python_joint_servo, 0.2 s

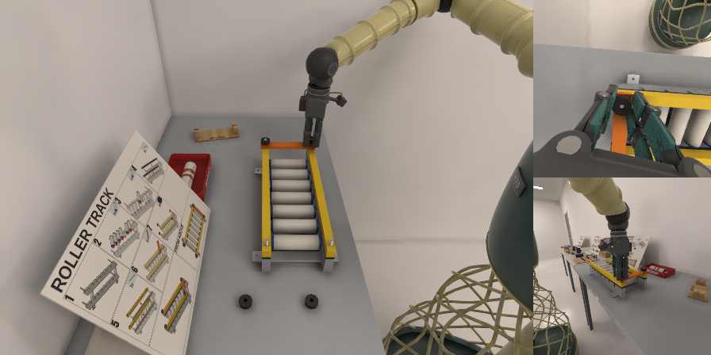R joints 109 60 59 119 -89 -72 -132, 634 -288 118, 1 1 -100, -15 99 0, 26. Torso joints 687. Base. Camera 467 578 665, 26 -73 -63, -93 -36 2
arm.servo_j([1.894, 1.040, 1.037, 2.081, -1.556, -1.262, -2.300])
arm.gripper.move(0.026)
torso.move(0.687)
base.move(0.000, 0.000, 0.000)

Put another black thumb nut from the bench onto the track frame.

arm.servo_j([1.898, 1.037, 1.029, 2.082, -1.561, -1.259, -1.840])
arm.gripper.move(0.000)
